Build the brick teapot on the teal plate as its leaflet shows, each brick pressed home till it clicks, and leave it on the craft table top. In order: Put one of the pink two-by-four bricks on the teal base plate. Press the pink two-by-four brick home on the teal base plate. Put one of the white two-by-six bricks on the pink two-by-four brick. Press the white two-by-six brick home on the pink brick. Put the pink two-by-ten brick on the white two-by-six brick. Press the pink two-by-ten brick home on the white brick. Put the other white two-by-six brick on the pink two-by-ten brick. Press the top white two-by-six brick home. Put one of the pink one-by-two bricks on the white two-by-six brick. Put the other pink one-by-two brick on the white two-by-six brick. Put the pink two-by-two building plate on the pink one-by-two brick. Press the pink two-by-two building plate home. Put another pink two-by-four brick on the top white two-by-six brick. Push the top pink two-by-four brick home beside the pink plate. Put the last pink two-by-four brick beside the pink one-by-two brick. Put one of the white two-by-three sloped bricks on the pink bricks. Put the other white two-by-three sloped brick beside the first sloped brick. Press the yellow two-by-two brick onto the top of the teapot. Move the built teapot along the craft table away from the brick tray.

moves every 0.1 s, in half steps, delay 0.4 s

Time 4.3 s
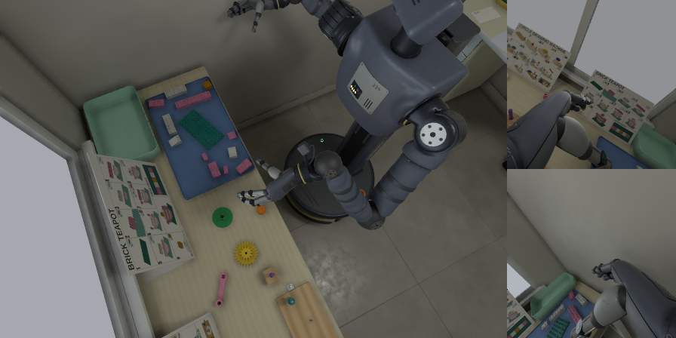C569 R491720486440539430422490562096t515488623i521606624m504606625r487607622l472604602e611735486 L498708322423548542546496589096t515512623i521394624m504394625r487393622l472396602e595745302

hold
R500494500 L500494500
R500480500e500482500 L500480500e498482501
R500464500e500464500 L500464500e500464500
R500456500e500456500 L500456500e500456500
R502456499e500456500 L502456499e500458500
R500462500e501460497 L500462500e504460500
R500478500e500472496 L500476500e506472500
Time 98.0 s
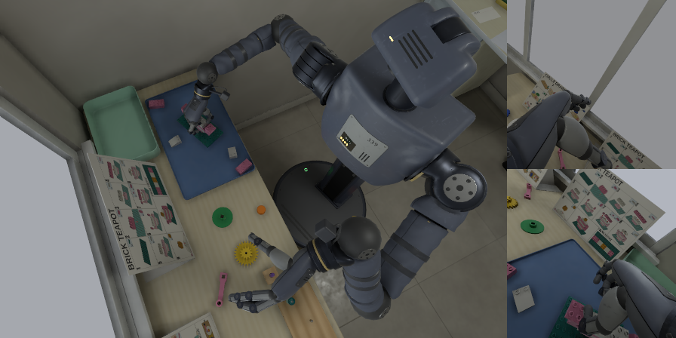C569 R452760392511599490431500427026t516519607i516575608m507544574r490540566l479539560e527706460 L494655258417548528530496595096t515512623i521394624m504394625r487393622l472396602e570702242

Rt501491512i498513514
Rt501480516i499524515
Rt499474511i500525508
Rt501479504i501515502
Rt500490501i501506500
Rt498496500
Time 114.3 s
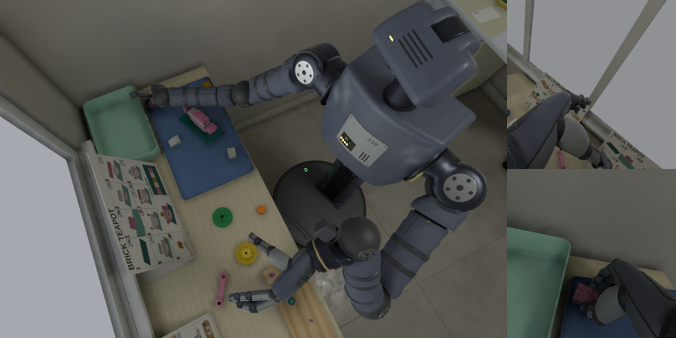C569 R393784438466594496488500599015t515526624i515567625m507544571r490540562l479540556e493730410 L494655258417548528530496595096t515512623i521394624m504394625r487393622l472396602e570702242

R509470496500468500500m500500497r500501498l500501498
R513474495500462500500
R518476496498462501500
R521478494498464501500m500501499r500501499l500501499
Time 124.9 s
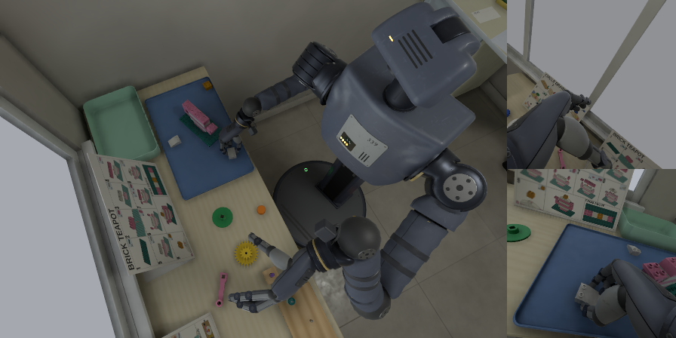C569 R477785378507594466402500480015t515526624i515567625m507544571r490540563l479539556e568730437 L494655258417548528530496595096t515512623i521394624m504394625r487393622l472396602e570702242

R486418514500480500500
R470414528500476500500m500500497r500501498l500501498
R458422541500474500500
R446436555499474498500
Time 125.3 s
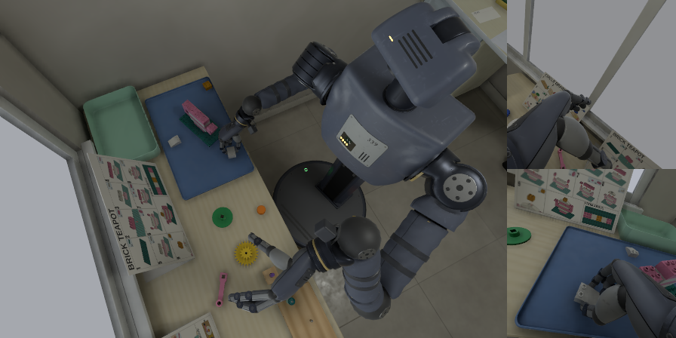C569 R477781378506594466402500480014t516527624i516568625m507544567r490540560l479539554e568729438 L494655258417548528530496595096t515512623i521394624m504394625r487393622l472396602e570702242

R436450563499474498500m500501499r499501499l500501499e433458538
R431462567500474500500e440488512
R428470570500474500500e436490507
R427476572500474500500r500502499l500501500e428480508
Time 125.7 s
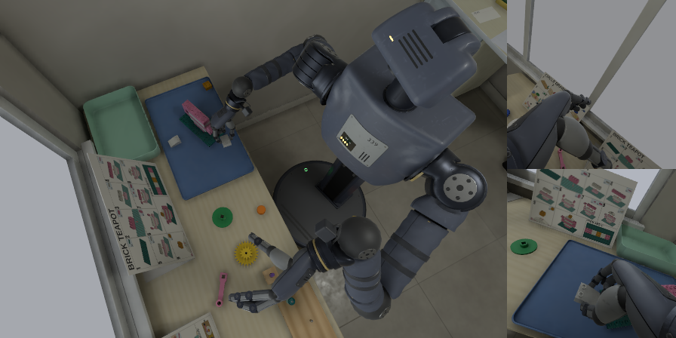C569 R472763384512594468407500464014t515527624i516568625m507544564r490541557l479540552e555718453 L495655258417548528530496595096t515512623i521394624m504394625r487393622l472396602e570702242

R429480572500474500500
R435494565500476500500
R444512555501480502500
R466524534501486502500
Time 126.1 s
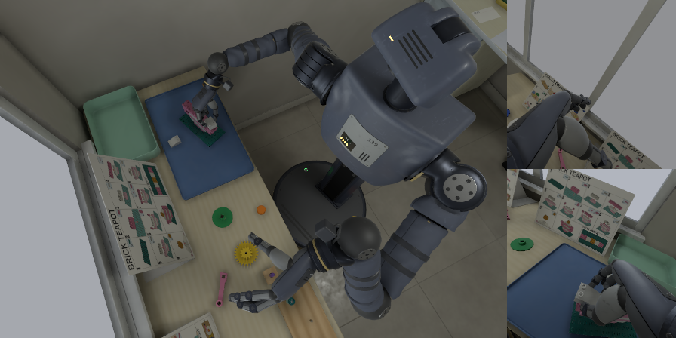C569 R457754399519594472416500446015t515527624i516568625m507545563r490541556l478541551e540711458 L495655258417548528530496595096t515512623i521394624m504394625r487393622l472396602e570702242

R488526513500492500500
R501518502
R502506499
hold
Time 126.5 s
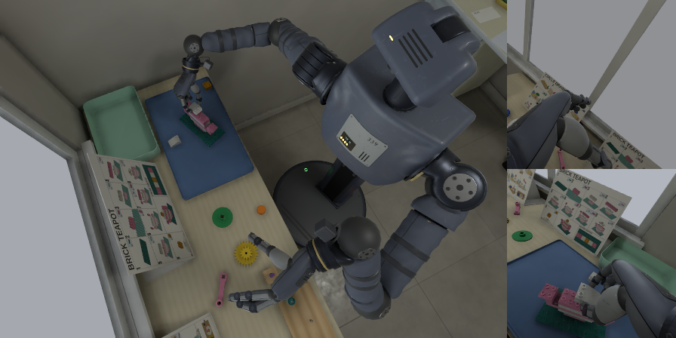C569 R442753414523594475427500432015t515527624i516568625m507545563r490543556l478542551e524708458 L494655258417548528530496595096t515512623i521394624m504394625r487393622l472396602e570702242

R500500500
hold
R501504502501500502500
R501508502501502502500
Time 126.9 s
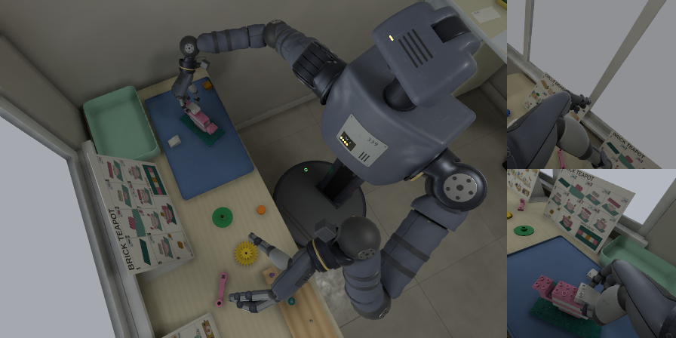C569 R441757415524594476430500429015t515527624i516568625m507545563r490543556l478542551e522708457 L495655258417548528530496595096t515512623i521394624m504394625r487393622l472396602e570702242

R500508500
R500506500
R500504500
R498502501
hold
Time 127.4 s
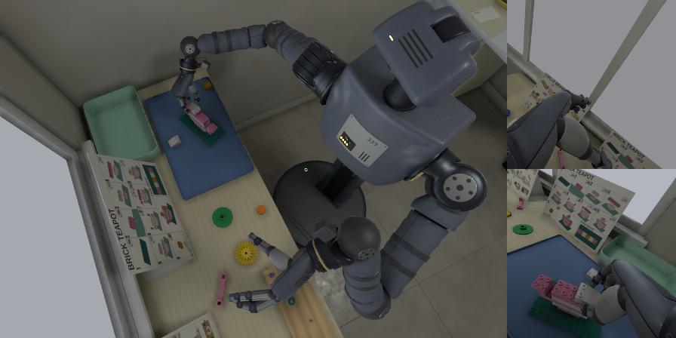C569 R441758416523594476429500430015t515527624i516568625m507545563r490543556l478542551e522709457 L494655258417548528530496595096t515512623i521394624m504394625r487393622l472396602e570702242

R499502498
R501502497
R504502499
R503502501
hold
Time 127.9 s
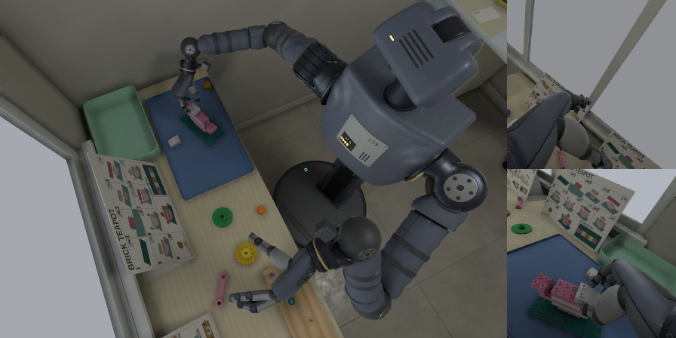C569 R440759416523594476429500430015t515527624i516568625m507545563r490543556l478542551e522709457 L495655258417548528530496595096t515512623i521394624m504394625r487393622l472396602e570702242

R501502502
hold
hold
R500508500t503521494i503479493
R500514500t503523493i503477492
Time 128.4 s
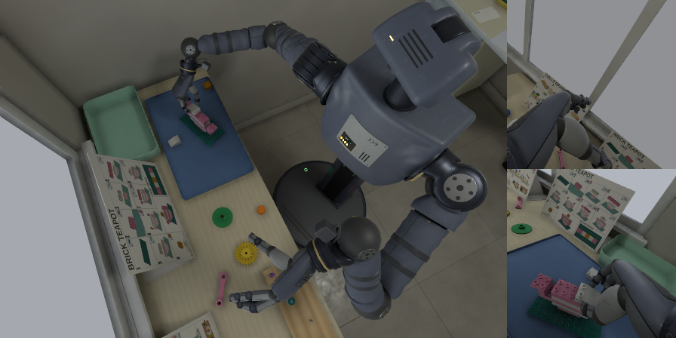C569 R441759415523594476429499430015t515527624i516568625m507545563r490543556l478542551e522709457 L495655258417548528530496595096t515512623i521394624m504394625r487393622l472396602e570702242

R500518500i503477492
R502520499502500499500t502524492
R503522501
R503522501
R503522501
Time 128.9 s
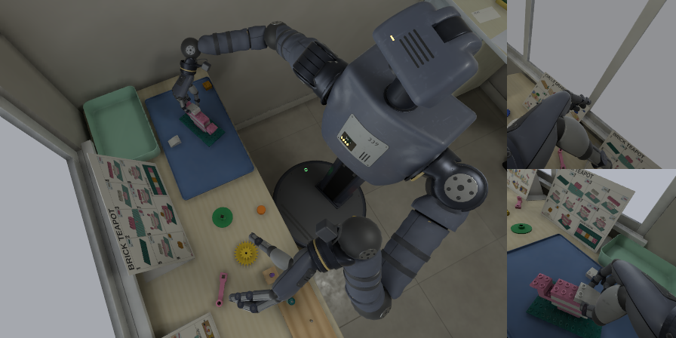C569 R440759416523594476429499430015t516526624i517567625m507545563r490543556l478542551e522709456 L495655258417548528530496595096t515512623i521394624m504394625r487393622l472396602e570702242

hold
hold
hold
R502512499
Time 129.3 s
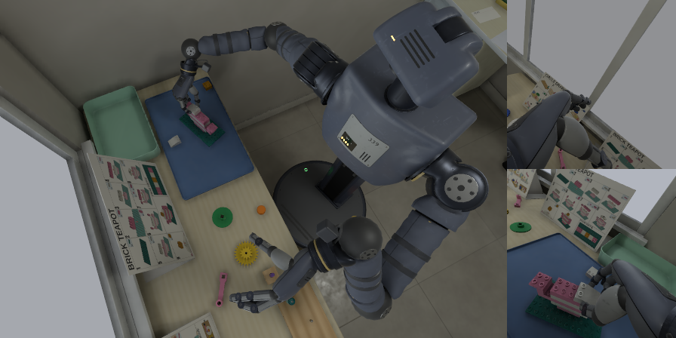C569 R440760416522594476429499430014t517527624i517567625m507545563r490543556l478542551e522710456 L495655258417548528530496595096t515512623i521394624m504394625r487393622l472396602e570702242

R502506499t500518495i501482494
R502502499t500506499i500494499
R502498499t500499500i500501500
R502498499t501498500i501502500
R502496499t501497500i501503500
R502482499t501497500i501503500e501488508
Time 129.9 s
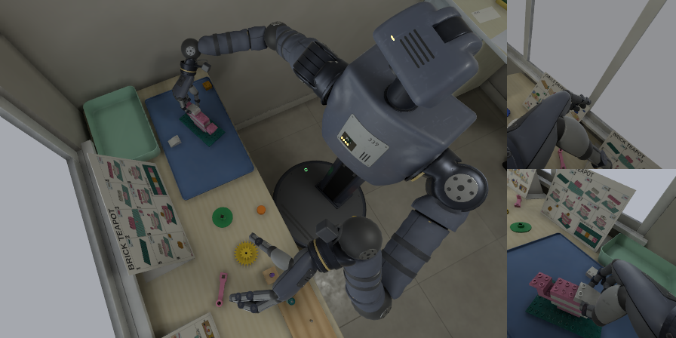C569 R440760416523594476429500430015t517526624i517567625m507545563r490543556l478542551e522710456 L495655258417548528530496595096t515512623i521394624m504394625r487393622l472396602e570702242

R500468500500504500500t500497500
R497464499500514500500t499497500i499502500m500499503r500498502l500499502
R497470499500528500500i498502500m500499507r500499504l500499503
R495474493500534500500t499498500i498502500m500498507r500497504l501498506
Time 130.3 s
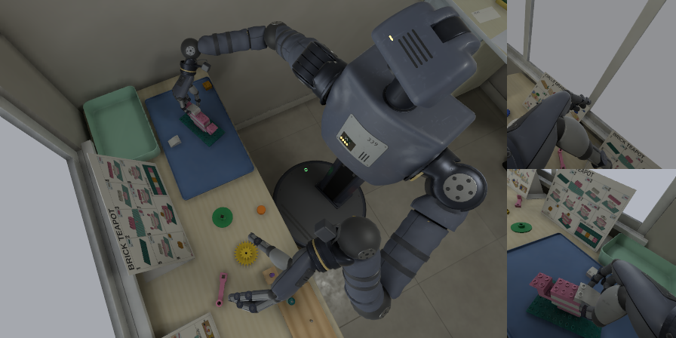C569 R440760415523594476429500430018t517524624i517569625m507545563r490543556l478542551e522709456 L494655258417548528530496595096t515512623i521394624m504394625r487393622l472396602e570702242

R491478488500536500500t499499500m499500506r500499505l501499504
R485486484500536500500i499501500m499500505r500500504l500500502
R481498479498536501500r500500504l500500502
R481508479500536500500r500500502
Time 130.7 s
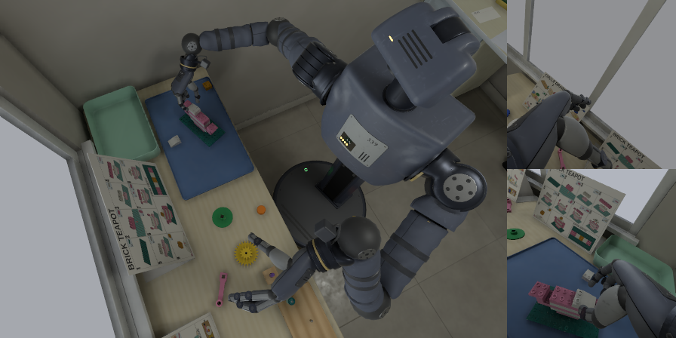C569 R440753415520594474421500438023t517520624i517573625m507544566r490542558l478541552e525707459 L494655258417548528530496595096t515512623i521394624m504394625r487393622l472396602e570702242

R481512479500536500500r500500502
R482514481500538500500t499500500r500500502l501500501
R484516480500538500500
R484518480500536500500
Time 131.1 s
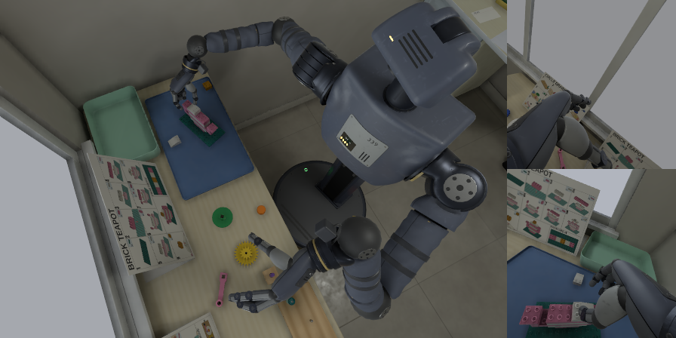C569 R437750412512594469407500462024t516519624i515574625m506543573r490541563l478540557e529708459 L495655258417548528530496595096t515512623i521394624m504394625r487393622l472396602e570702242

R485520482498536501500l500499501
R485520482498538501500
R485520482500538500500
R485520482500536500500
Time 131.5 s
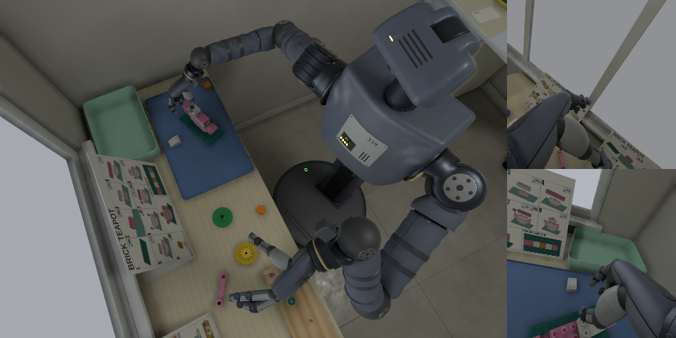C569 R433753407504594467401500490025t515519624i515574625m506543573r490540566l479540559e529710458 L495655258417548528530496595096t515512623i521394624m504394625r487393622l472396602e570702242

R485520482500536500500
R485520482502536499500
R487520483502536499500
R487522483501536502500
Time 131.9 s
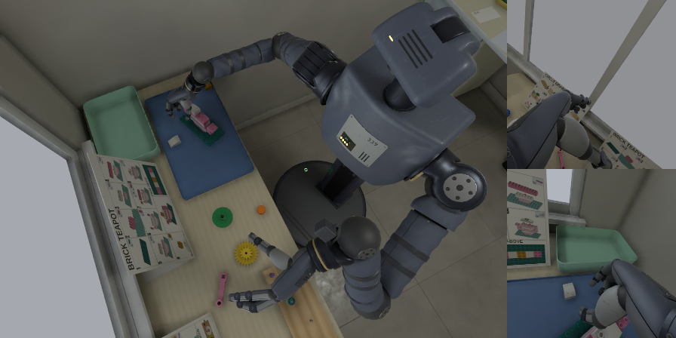C569 R429757403494594467402500518025t515519624i515574625m506543573r490540566l478539559e528719452 L495655258417548528530496595096t515512623i521394624m504394625r487393622l472396602e570702242

R487522483501536502500
R487524483500538500500e482532447
R487524483500538500500
R488526485500536500500
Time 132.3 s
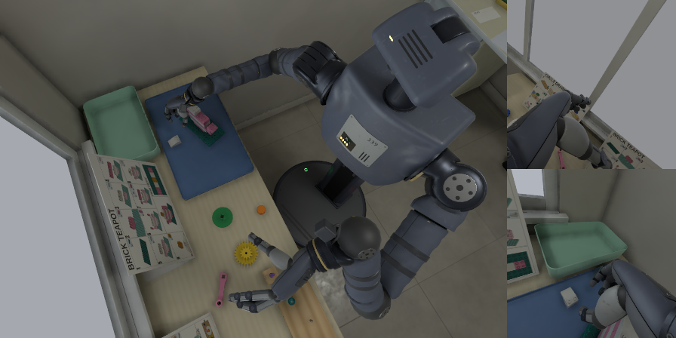C569 R425762399485594470410500544025t515519624i515574625m506543573r490540566l478539559e525728442 L494655258417548528530496595096t515512623i521394624m504394625r487393622l472396602e570702242

R491526486500534500500
R494526489500534500500
R495526493500532500500
R497520497500522500500
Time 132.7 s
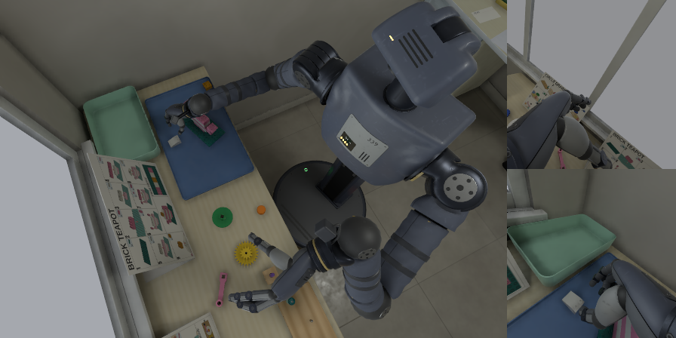C569 R422767396477594475426500568025t515519624i515574625m506543573r490540566l478539559e522736430 L495655258417548528530496595096t515512623i521394624m504394625r487393622l472396602e570702242

R499512498500514500500
hold
R502502499
hold
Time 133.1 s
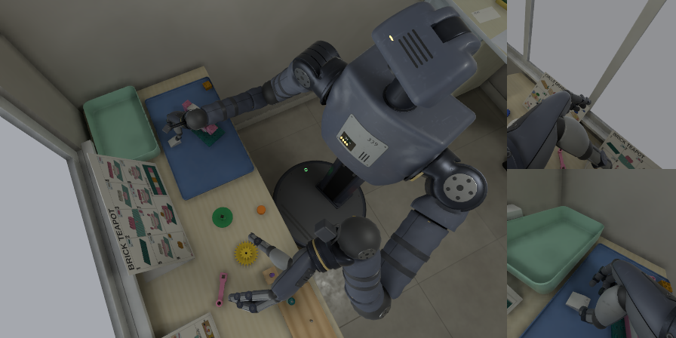C569 R420773394471594481446500584025t515519624i515574625m506543573r490540566l478539559e519741418 L495655258417548528530496595096t515512623i521394624m504394625r487393622l472396602e570702242

R500500500
R497502499502500499500
R492510495504500494500
R486520492507500489500
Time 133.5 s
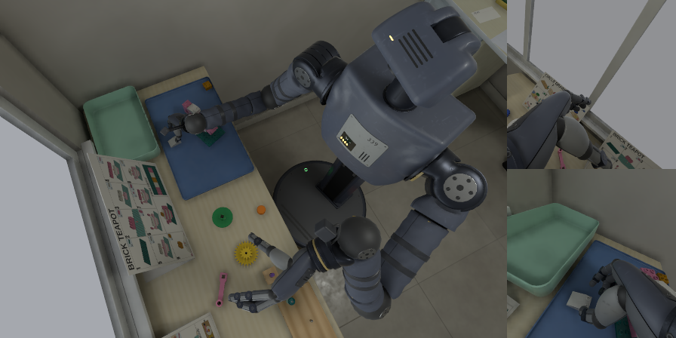C569 R420774394470594483452500587025t515519624i515574625m506543573r490540566l478539559e519742415 L495655258417548528530496595096t515512623i521394624m504394625r487393622l472396602e570702242

R486534492506500487500e472496487
R492544495505500490500
R497534499502500495500
R500520500t500504500i500496500
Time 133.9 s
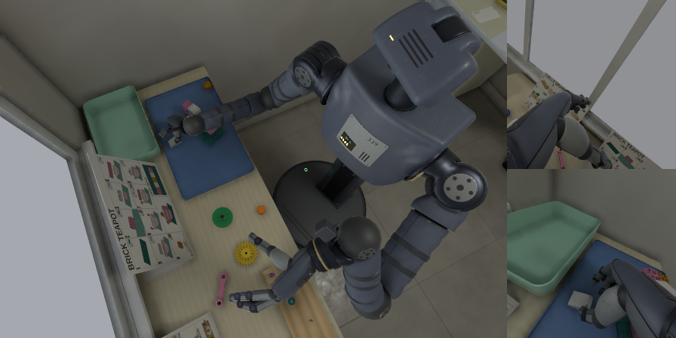C569 R419776393473595485452500587025t515519624i515574625m506543573r490540566l478539559e517742414 L495655258417548528530496595096t515512623i521394624m504394625r487393622l472396602e570702242

R500510500500500500500t500511500i500488500
Rt500511500
Rt500501500i500497500
R502502499t501504499i501495498r500500499l501500499
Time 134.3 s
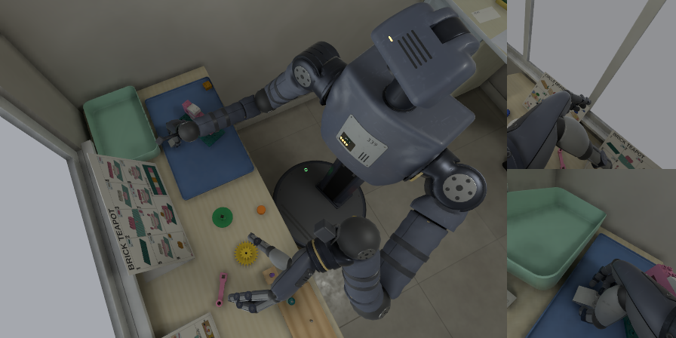C569 R417784392479597488452500588025t515519624i515574625m506543573r490540566l478539559e513741411 L494655258417548528530496595096t515512623i521394624m504394625r487393622l472396602e570702242

Rt502510497i502489496m500500497r500500497l501500497
Rt501515496i502486496
R500500500t501514496m500500497r500500497l501500497
Rt500515496i501486496m500500497r500500497l501501497
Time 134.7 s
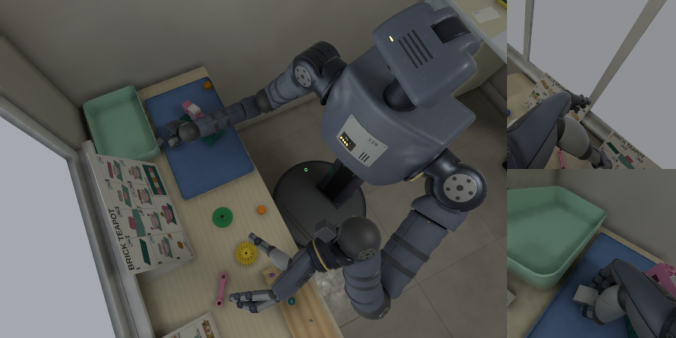C569 R417785392479597488452500588016t515525625i515568626m506543574r490540566l478539559e513742411 L495655258417548528530496595096t515512623i521394624m504394625r487393622l472396602e570702242

R500496500m500500497r500500497
R500482500t501514497i502485496m500500497r500500497l500500498
R500466500500498500500m500500497r500500497l500500498
R501460502500484500500
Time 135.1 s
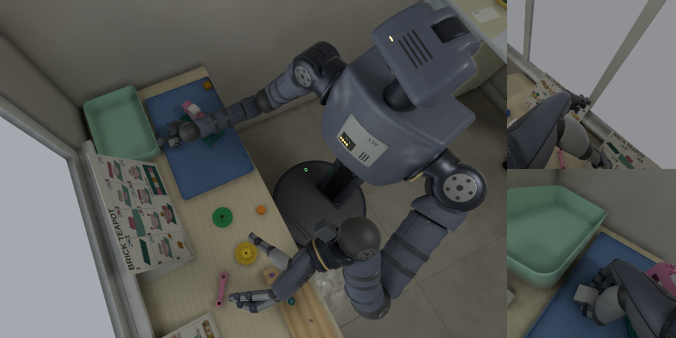C569 R418785392479597488452500588014t515526624i516567625m506543570r490540563l479539556e513742411 L495655258417548528530496595096t515512623i521394624m504394625r487393622l472396602e570702242

R504462505500472500500m500500497r500501498l500501498
R507464506500466500500
R510464505500462500500e511478558
R513464506500462500500t502515496m500501499r499501499l500501499
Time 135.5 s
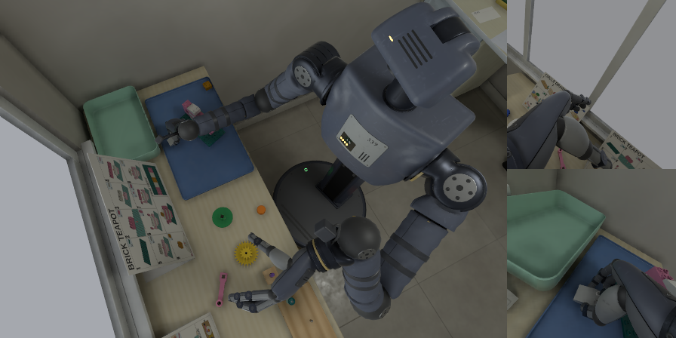C569 R418780392479597488450500586014t515526624i516567625m506543566r490540559l479540553e513741411 L494655258417548528530496595096t515512623i521394624m504394625r487393622l472396602e570702242

R515466507500462500500
R518468508500462500500
R519468510498464501500m500501499r500501499
R521470511497464499500
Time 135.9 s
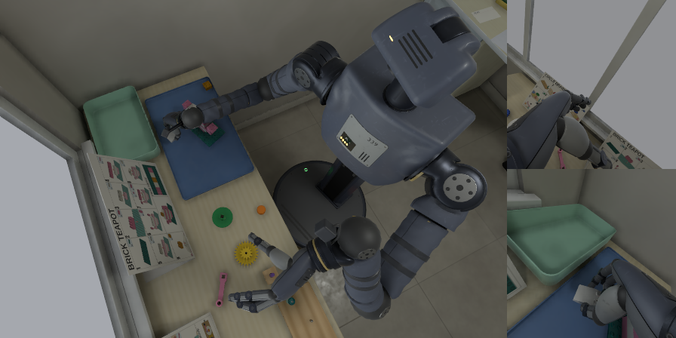C569 R419772393483597483428500570015t515526624i516567625m506543564r490541557l479541551e515738422 L494655258417548528530496595096t515512623i521394624m504394625r487393622l472396602e570702242

R523472511499462498500
R524474512500462500500
R524474512500464500500e519458551
R526474512500464500500e518456549
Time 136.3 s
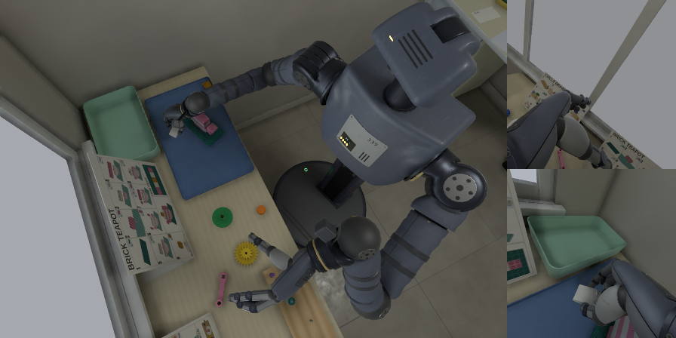C569 R424765395488597479412500547015t515526624i516567625m506545563r490542556l478541551e519732434 L494655258417548528530496595096t515512623i521394624m504394625r487393622l472396602e570702242

R526476512500462500500
R528478511498462501500
R528478511498464501500
R528478513499464498500
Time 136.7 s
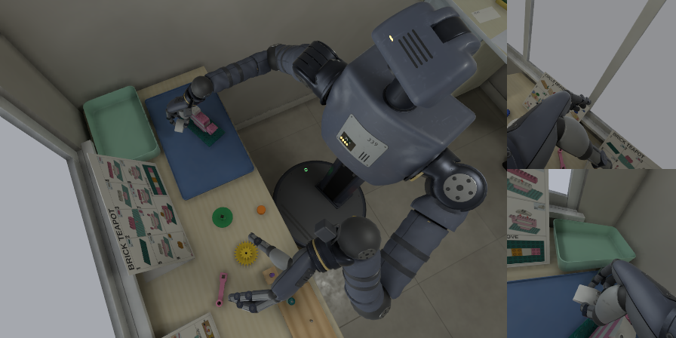C569 R429760397495597477403500523015t515526624i516567625m506545562r490542556l478541551e523724445 L494655258417548528530496595096t515512623i521394624m504394625r487393622l472396602e570702242

R528480513499462498500
R528482513500462500500
R530484512500464500500
R532488511500464500500
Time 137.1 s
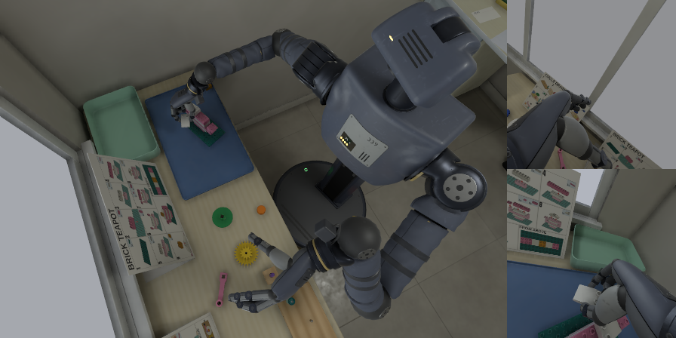C569 R436754400502597476400500491015t515526624i516567625m506545562r490542556l478541551e528715454 L495655258417548528530496595096t515512623i521394624m504394625r487393622l472396602e570702242

R533492513500462500500
R531502514499462498500
R528512511499462498500
R520522507500464500500
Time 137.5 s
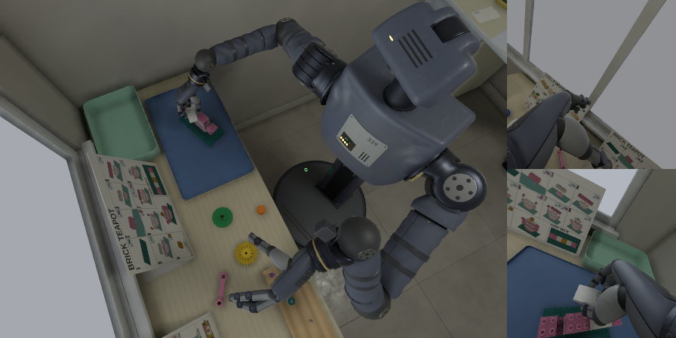C569 R442750403509597477407500464015t515526624i516567625m506545562r490542556l478541551e531708459 L494655258417548528530496595096t515512623i521394624m504394625r487393622l472396602e570702242

R510528505500468500500
R504528500500478500500
R502522499502488499500
R500512500
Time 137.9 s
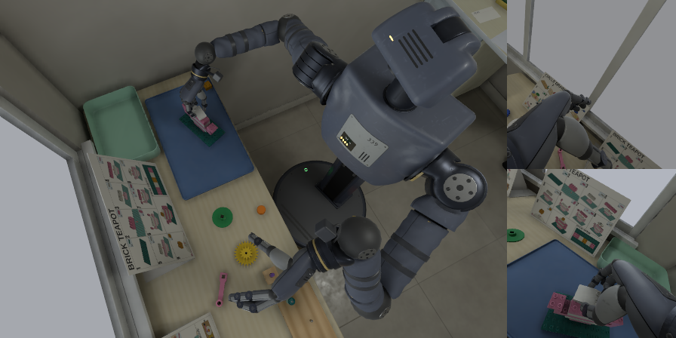C569 R449751406515597481421500439015t515526624i516567625m506545562r490542556l478541551e533706461 L495655258417548528530496595096t515512623i521394624m504394625r487393622l472396602e570702242

hold
hold
hold
R497504503
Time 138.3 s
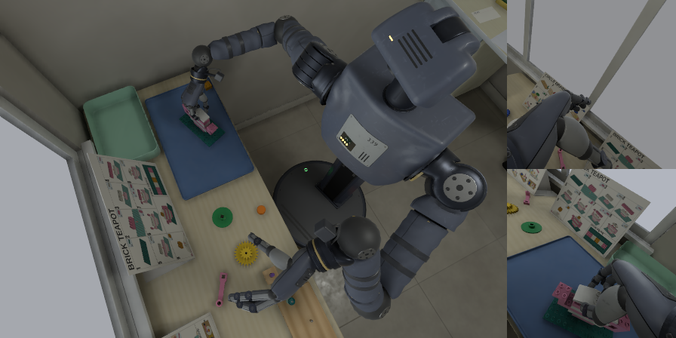C569 R450757406518597484431501428015t515526624i516567625m506545562r490542556l478541551e530707460 L494655258417548528530496595096t515512623i521394624m504394625r487393622l472396602e570702242

R494508507500502500500
R496508506
R499506503
R500504500
hold
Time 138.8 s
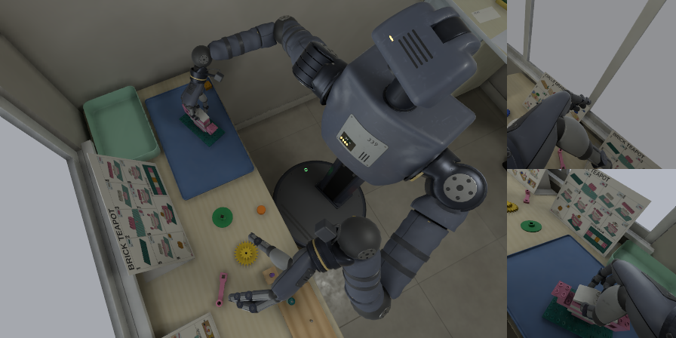C569 R449758407518597484430501428015t515526624i516567625m506545562r490542556l478541551e530707460 L495655258417548528530496595096t515512623i521394624m504394625r487393622l472396602e570702242

hold
R499502498
hold
R502500499
hold
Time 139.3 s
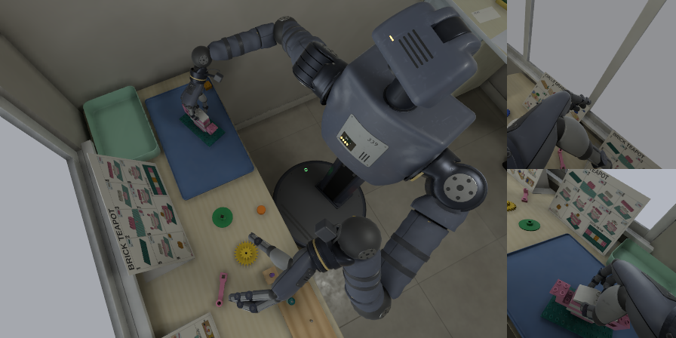C569 R449759407518597483430501429015t515526624i516567625m506545562r490542556l478541551e530707460 L495655258417548528530496595096t515512623i521394624m504394625r487393622l472396602e570702242

R503502501
R501502502
R500502500
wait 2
R500508500t503522493i503479493r500501500
R500514500t503524492i503477492
R500516500
R500520500t502524492
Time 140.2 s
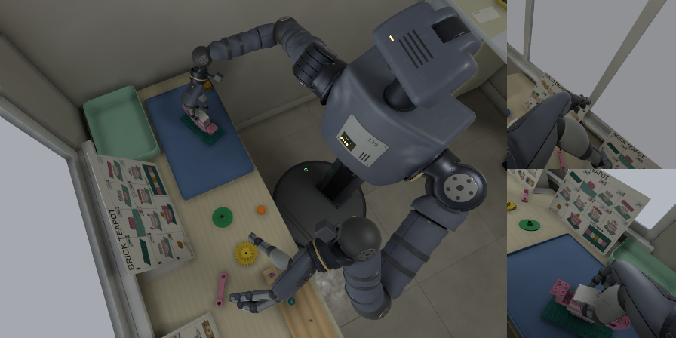C569 R449759407518597483430501429015t515526624i516567625m506545562r490542556l478541551e530707460 L495655258417548528530496595096t515512623i521394624m504394625r487393622l472396602e570702242

R500522500
R500522500
hold
hold
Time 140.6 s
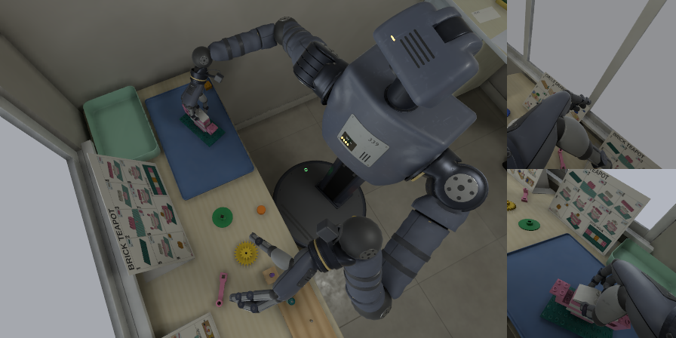C569 R449759407517597483430500429015t516526624i516567625m506545562r490543556l478541551e530708459 L495655258417548528530496595096t515512623i521394624m504394625r487393622l472396602e570702242

hold
R501512502
R501506502t501518495i502482495
R500502500t500506499i500494499
R500498500t500499500i500501500
R500496500t500498500i500502500
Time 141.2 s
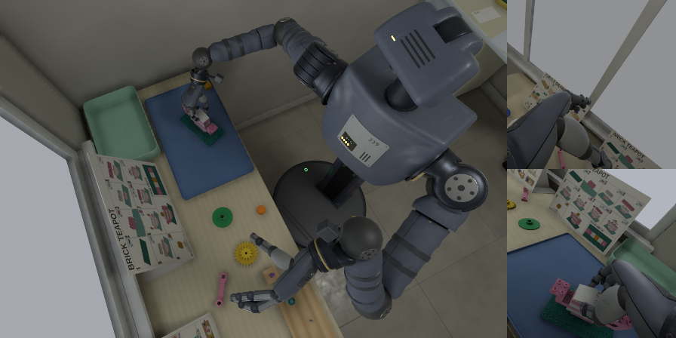C569 R449760407517597483430500429015t516526624i516566625m506545562r490543556l478541551e530708459 L495655258417548528530496595096t515512623i521394624m504394625r487393622l472396602e570702242

R500496500t500497500i500503500
R500482500t500497500i500503500
R501468502498504501500e503486507
R503460507497516497500t500497500i500502500m500499505r500499502l500500503
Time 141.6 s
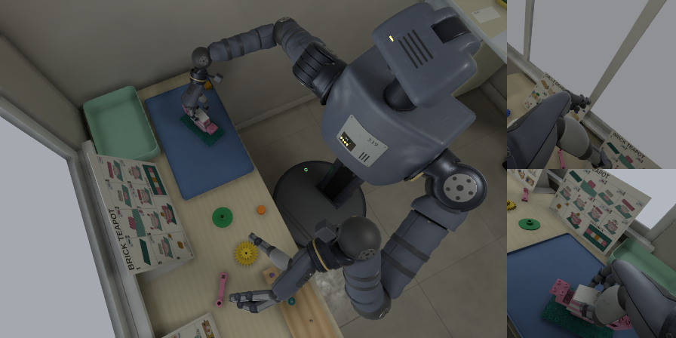C569 R449760407518597483430501429017t516525624i516568625m506545562r490543556l478541551e530708459 L495655258417548528530496595096t515512623i521394624m504394625r487393622l472396602e570702242

R504460516494526496500i500502500m500498507r500498506l500499503
R504472528492532495500i499502500m500499508r500499505l501498506e537516497
R507484542492534495500i499502500m500500506l500499504e542532486
R508498548492534495500t499499500m500500504r500500502l500500503e544528486
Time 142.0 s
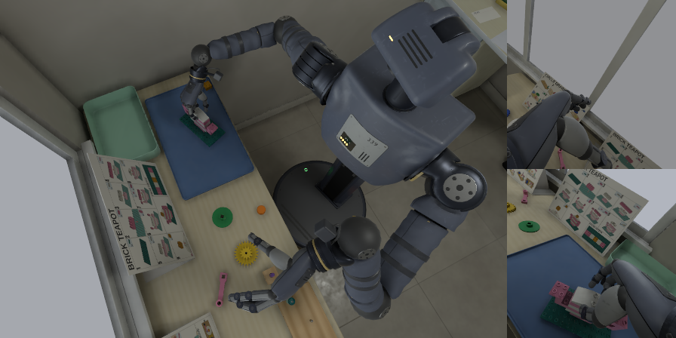C569 R449756407518597483429500429022t516521624i516571625m506545562r490543556l478541551e530706460 L494655258417548528530496595096t515512623i521394624m504394625r487393622l472396602e570702242

R508508548492536495500r500500502l500500502
R508514548492536496500m500500502r500500502
R507516547492534496500r500500502l500500501
R509518546490534497500l500500501
